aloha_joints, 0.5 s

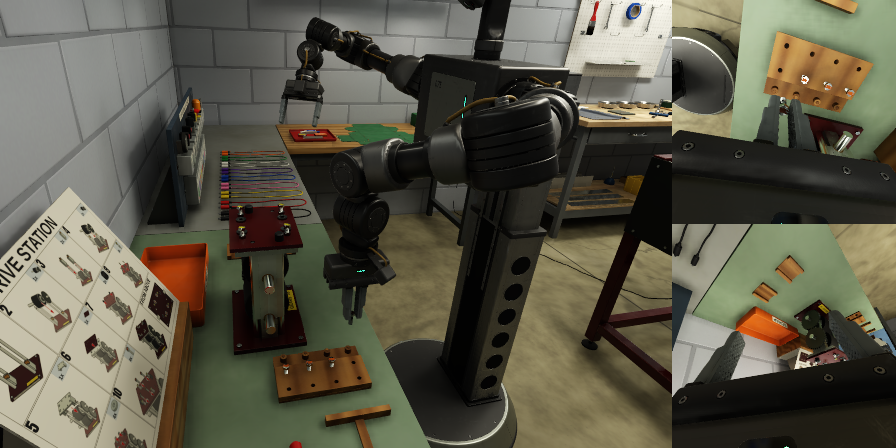R joints 119 70 -99 125 -70 19 95, 454 -333 1123, 25 40 -88, -85 53 0, 100. L joints 98 49 -117 113 -68 -4 65, 460 342 902, 1 -1 -100, 100 5 1, 12. Torso joints 765. Camera 667 950 1394, -24 -87 -43, -97 24 4
[1.706, 0.851, -2.036, 1.978, -1.193, -0.064, 1.141, 0.11, 2.079, 1.225, -1.728, 2.186, -1.223, 0.325, 1.651, 0.91, 0.765]

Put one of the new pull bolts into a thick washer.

[2.013, 0.621, -2.054, 1.879, -1.255, 0.274, 1.571, 0.00, 2.081, 1.223, -1.727, 2.185, -1.225, 0.327, 1.653, 0.91, 0.764]
